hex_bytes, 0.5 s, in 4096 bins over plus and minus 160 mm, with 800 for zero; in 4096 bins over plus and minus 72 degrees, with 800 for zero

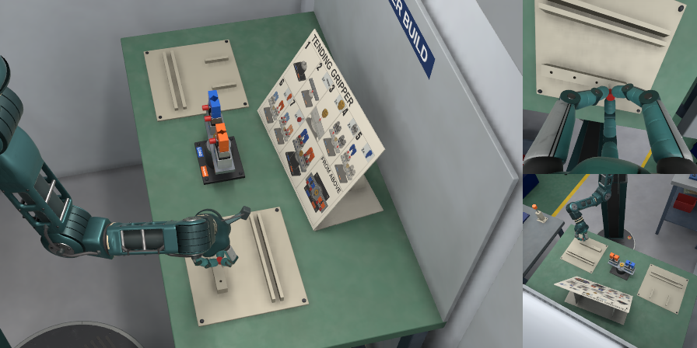R -60 1462 864, 18 98 5, -4 6 -100, 8, tips 0 -11 151, 11 6 151, -11 7 151. Base. Camera 1548, 2 80 60, 100 -2 0

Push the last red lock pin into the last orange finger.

64D2B970883EB405BBF2A800800800800800800800800800800800800
